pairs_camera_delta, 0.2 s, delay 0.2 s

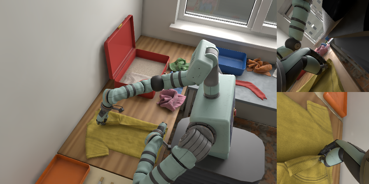R -191 172 1514, 9 46 88, -75 61 -24, 0, tips 10 38 102, 19 45 105, 3 48 105. L 140 217 1489, 13 34 93, -31 91 -29, 0, tips 13 -37 102, 16 -49 105, 4 -47 105. Base. Camera 1171, 4 -74 -67

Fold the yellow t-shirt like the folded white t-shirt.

R: position x=+0 y=+2 z=+1 rotation rx=+0.2 ry=-0.3 rz=+0.3 thumb thumb_x=+6 thumb_y=+23 thumb_z=-13 index index_x=-2 index_y=-18 index_z=-9 middle middle_x=+1 middle_y=-11 middle_z=-5 | L: position x=+0 y=+1 z=+0 rotation rx=+0.1 ry=+0.1 rz=-0.1 thumb thumb_x=+3 thumb_y=-24 thumb_z=-13 index index_x=+0 index_y=+21 index_z=-10 middle middle_x=+1 middle_y=+8 middle_z=-4 | base forward=+0 left=+0 turn_left=+0.0
